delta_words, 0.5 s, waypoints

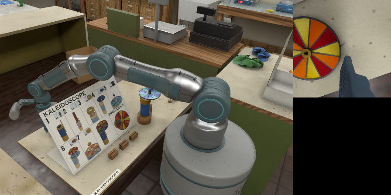R -462 806 856, -4 100 -2, -96 -5 -29, 78. Camera 849, 3 57 82, 100 -5 0

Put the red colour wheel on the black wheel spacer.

R right 1 down 16 away 2 tipaway 0
